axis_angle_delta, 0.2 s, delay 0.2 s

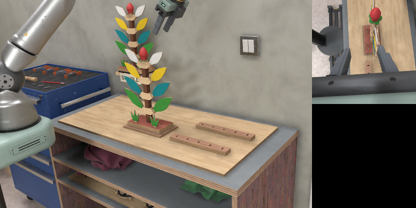R 477 -310 431, -1 58 -82, 100 1 0, 50. Base. Camera -464 -1106 593, 70 63 -33, 65 -76 -8

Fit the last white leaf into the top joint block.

done
